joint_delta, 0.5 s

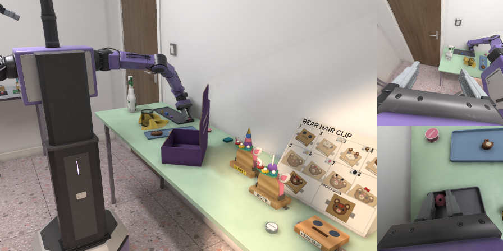R joints 96 110 43 68 49 95 115, 24 -745 22, -61 -3 -79, -4 100 -1, 28. L joints 135 58 88 97 129 79 -61, 438 111 638, 17 -87 -47, -98 -12 -15, 94. Torso joints 755. Base. Camera -1555 248 647, 80 -50 -34, -53 -85 0

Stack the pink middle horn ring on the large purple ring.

R405547654587429577458499 L500501500500500500499500 B500500500
